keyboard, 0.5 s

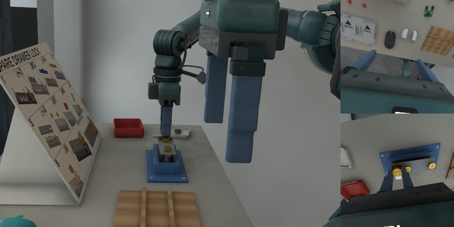R 2 281 939, 0 100 0, 14 0 -99, 24. L 58 107 371, 0 100 0, -7 0 100, 110. Base. Camera 360, 1 25 97, 100 -5 0

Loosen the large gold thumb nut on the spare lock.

R> q59 x23
